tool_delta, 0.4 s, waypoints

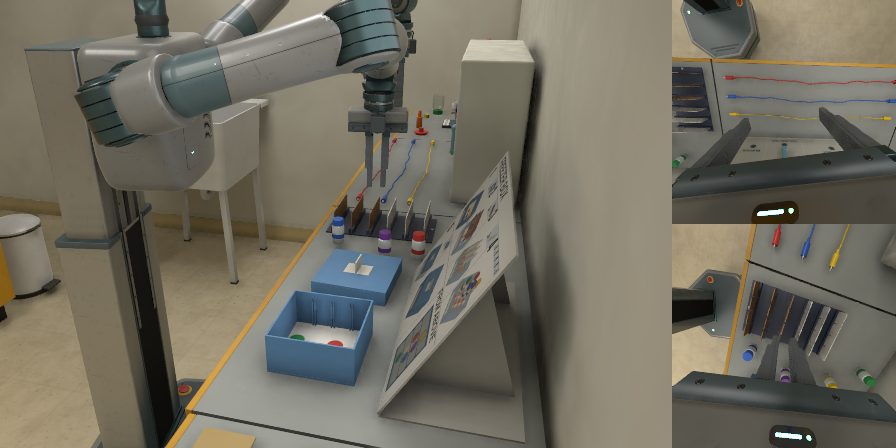R 90 415 1188, -1 100 -1, 100 1 -9, 18. L 173 297 1562, 0 100 0, 8 0 100, 128. Base. Camera 539, 0 40 92, 100 1 0

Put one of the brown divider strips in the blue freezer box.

R524500540500501520500 L500500500 B500500500
